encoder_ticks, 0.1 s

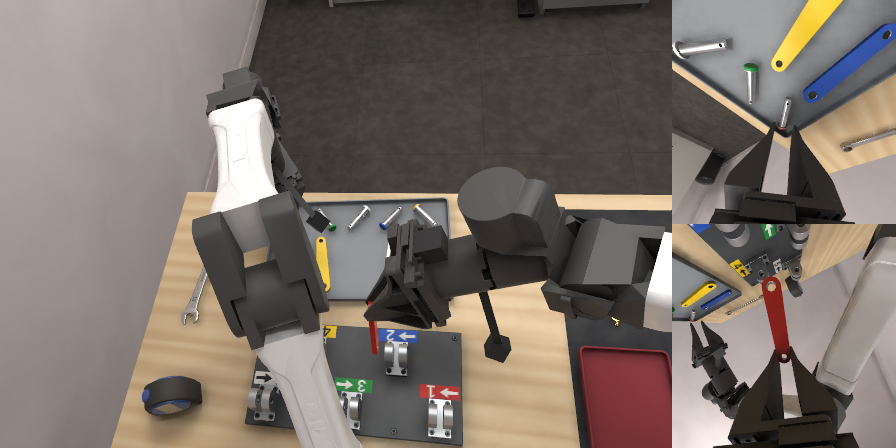R joints 62 31 77 5 64 5, 274 264 183, 0 94 -35, -96 10 25, 16. L joints -14 44 61 64 93 16, 506 412 42, 17 11 -98, -51 86 0, 23. Camera 82 224 720, 49 14 -86, 0 -99 -16
2750,2403,2919,2110,2775,2103,16,1885,2544,2744,2777,3111,2228,23

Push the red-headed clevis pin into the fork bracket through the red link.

2750,2403,2919,2110,2775,2103,13,1885,2544,2769,2759,3115,2236,23
